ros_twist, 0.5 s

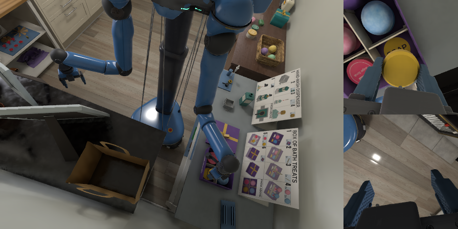R 250 -511 129, 3 -5 -100, 68 -73 6, 94. L 462 465 122, 6 8 -99, 80 -60 0, 56. Base. Camera 651 167 1003, -44 -4 -90, -33 94 12

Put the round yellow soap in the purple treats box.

right_twist: {linear: {x: 0.000, y: 0.000, z: 0.000}, angular: {x: 0.00, y: 0.00, z: 0.00}}
right_gripper: {position: 0.094}
left_twist: {linear: {x: -0.013, y: 0.000, z: -0.010}, angular: {x: -0.02, y: 0.01, z: 0.03}}
left_gripper: {position: 0.050}
cmd_vel: {linear: {x: 0.000, y: 0.000}, angular: {z: 0.000}}
